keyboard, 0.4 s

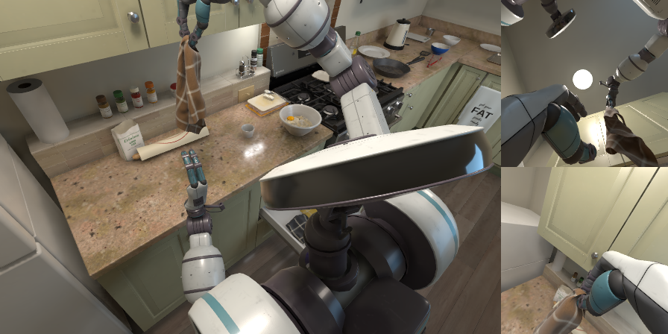R -165 279 797, -29 96 -1, -84 -25 49, 0, tips 23 45 154, 29 63 154, 11 62 156. L -177 606 638, -35 -57 74, -24 82 52, 62, tips 21 -17 153, 30 -99 155, 6 -99 155. Base. Camera 1796, 3 71 71, 100 -4 0

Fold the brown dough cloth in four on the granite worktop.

L> x1
